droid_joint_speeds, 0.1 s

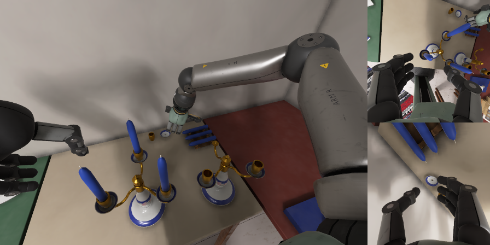R joints 112 31 -124 94 -52 -5 3, 675 -182 119, 43 5 -90, -78 52 -35, 36, tips 0 -28 145, 23 26 147, 0 26 147, -23 26 147. L joints 156 43 -95 136 -73 42 -71, 351 120 401, 32 -13 -94, 9 -98 17, 64, tips 0 42 145, 23 -40 147, 0 -40 147, -23 -40 147. Torso joints 686. Base. Camera 132 -30 621, 71 -25 -66, -34 -94 0

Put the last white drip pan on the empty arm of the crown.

[0.05, 0.07, 0.01, 0.14, -0.02, -0.05, 0.04, 0.72, 0.000, 0.000, 0.000, 0.000, 0.000, 0.000, 0.000, 0.000, 0.000, 0.000, 0.000, 0.000, 0.06, -0.01, 0.08, 0.06, 0.02, 0.07, 0.11, 0.49, 0.000, 0.000, 0.000, 0.000, 0.000, 0.000, 0.000, 0.000, 0.000, 0.000, 0.000, 0.000, 0.000, 0.164, 0.082, 0.01]
